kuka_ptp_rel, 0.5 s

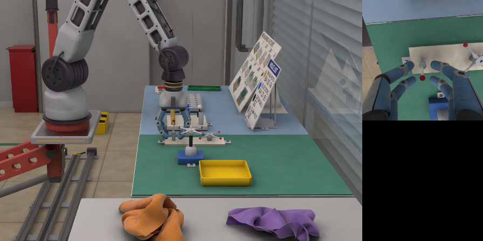R joints 30 22 124 0 34 -27, 669 -217 919, 0 0 -100, 100 -4 0, 33, tips 19 -24 146, 18 24 146, -18 22 146, -18 -23 146. Torso joints 399. Camera 639 -2116 1534, 3 96 -29, 100 -3 1

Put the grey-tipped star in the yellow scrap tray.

PTP_REL {A1 0.11, A2 -5.00, A3 -2.16, A4 0.05, A5 7.10, A6 0.33}
GRIP(33.1)
SET_ring({ring_x 0.0, ring_y -1.1, ring_z 0.8})
